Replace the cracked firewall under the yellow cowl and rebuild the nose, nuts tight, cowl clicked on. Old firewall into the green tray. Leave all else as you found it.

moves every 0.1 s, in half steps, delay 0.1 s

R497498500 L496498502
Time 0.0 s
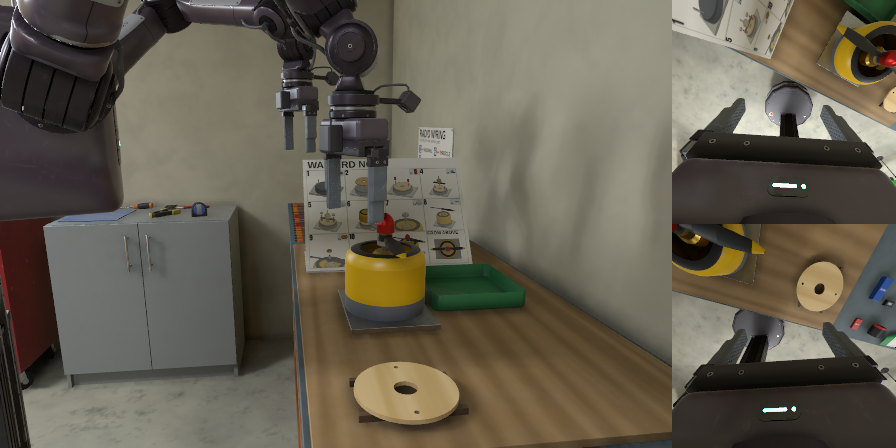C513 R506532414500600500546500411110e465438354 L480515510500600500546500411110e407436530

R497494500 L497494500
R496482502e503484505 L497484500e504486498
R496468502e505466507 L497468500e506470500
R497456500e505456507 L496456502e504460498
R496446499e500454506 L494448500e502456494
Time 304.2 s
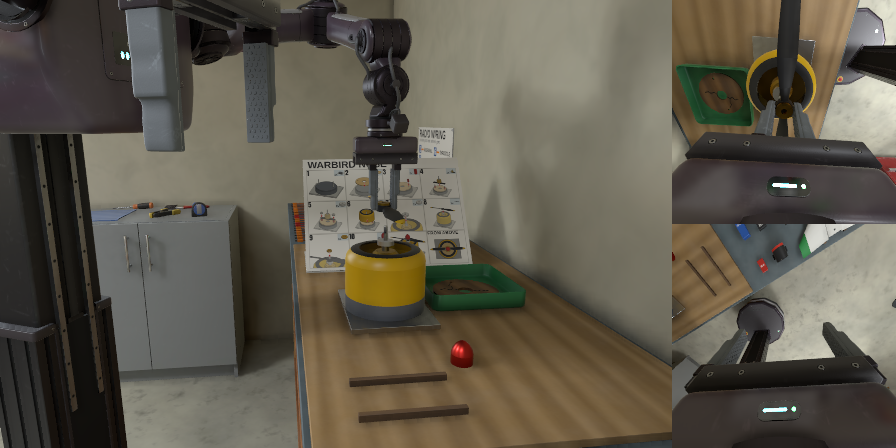C513 R480504333500600500470500405110e409409318 L522540466500600500400500492025e494446529

L502522501
L497516500
L494510500
L497504500
hold
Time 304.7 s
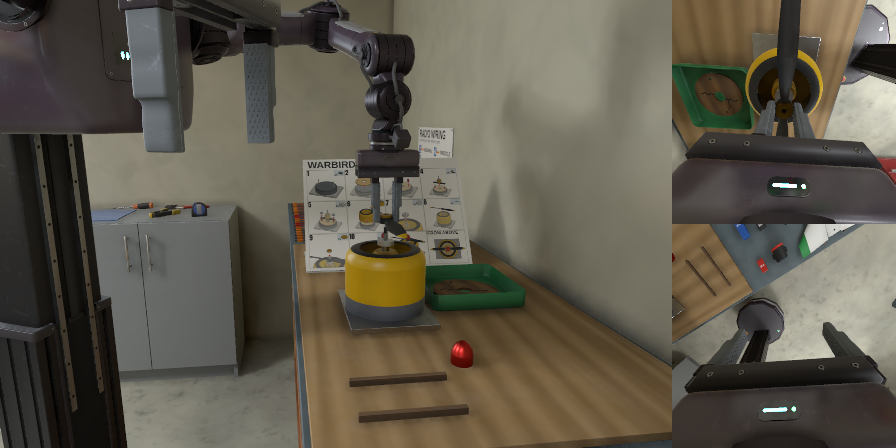C513 R480504333500600500470500405110e409409318 L523545466500600500400500492025e494449528

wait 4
L496498499
hold
hold
hold
L497500503
L499500504
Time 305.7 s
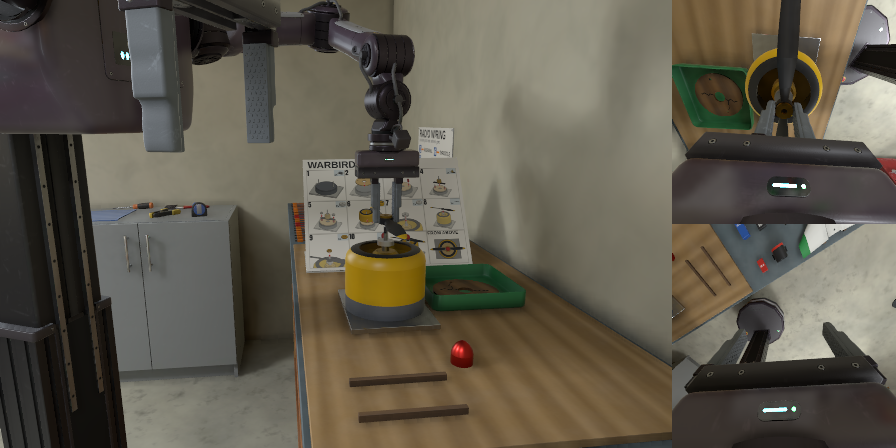C513 R480504333500600500470500405110e409409318 L523546466500600500400500492025e495449528

L499504504
L499506502
L497508500
L497510500
L497512500
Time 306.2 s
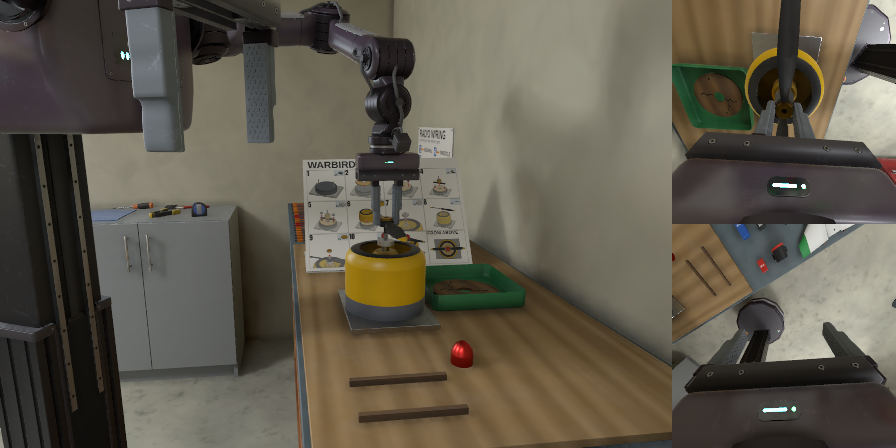C513 R480504333500600500470500405110e409409318 L523547466500600500400500492025e495449528

L497514500
L499516502e508500488
L499514502
hold
L497500500
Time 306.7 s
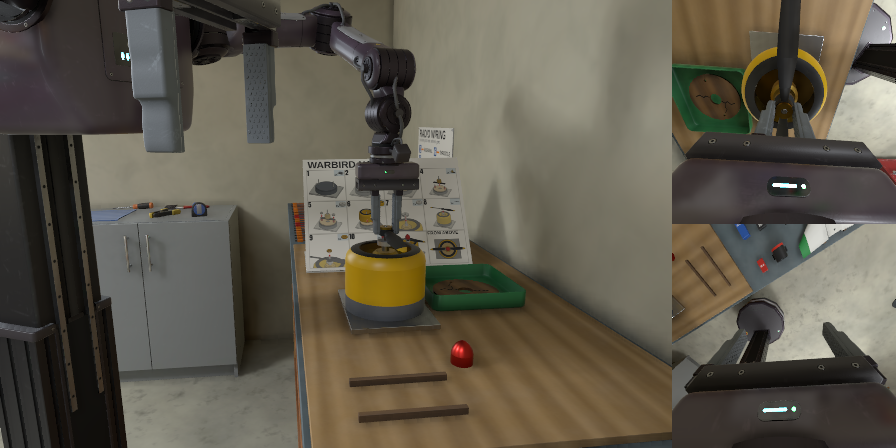C513 R480504333500600500470500405110e409409318 L523551466500600500400500492025e496450527

hold
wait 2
L499504502
L499510502
L497512500
L497508500
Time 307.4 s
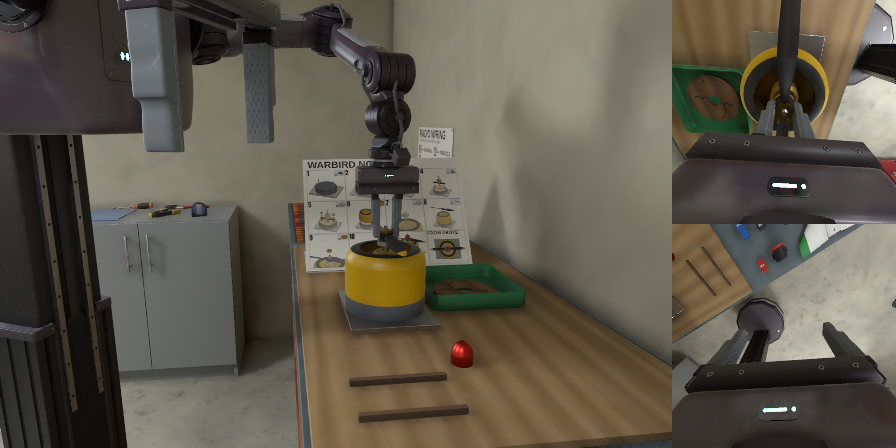C513 R480504333500600500470500405110e409409318 L523553467500600500400500492025e496451527

hold
hold
L497502500500500500519
hold
hold
hold
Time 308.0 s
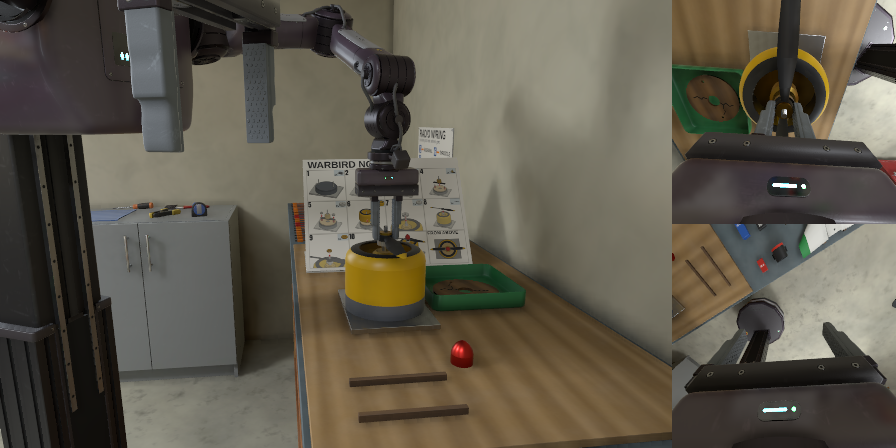C513 R480504333500600500470500405110e409409318 L523554466500600500400500492032e496451527

hold
hold
L499490502
L499478502
L501462493500494500500
